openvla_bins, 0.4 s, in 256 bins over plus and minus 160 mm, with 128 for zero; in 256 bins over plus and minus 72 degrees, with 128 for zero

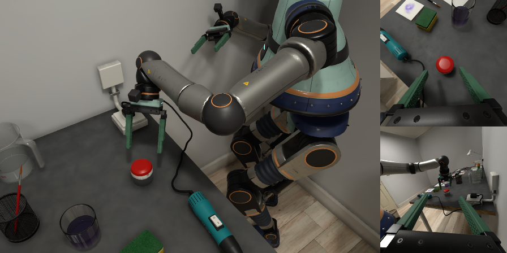R 52 -266 1040, -45 65 -61, -83 -5 56, 80. L -128 56 849, -9 97 23, -98 -13 15, 80. Camera 721, 0 -74 -68

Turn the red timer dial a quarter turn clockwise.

128 128 128 128 128 128 255 125 144 133 128 128 128 255
